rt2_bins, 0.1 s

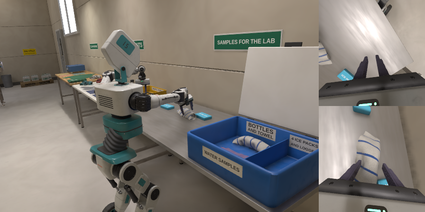R 734 -8 48, 49 27 -83, 83 -45 34, 82. L 512 317 182, 0 0 -100, -74 68 0, 30. Base. Camera -794 -1277 687, 66 70 -28, 71 -70 -7

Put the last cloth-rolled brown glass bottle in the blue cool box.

0 129 129 125 128 128 128 92 128 128 128 128 128 128 195 128 128 128
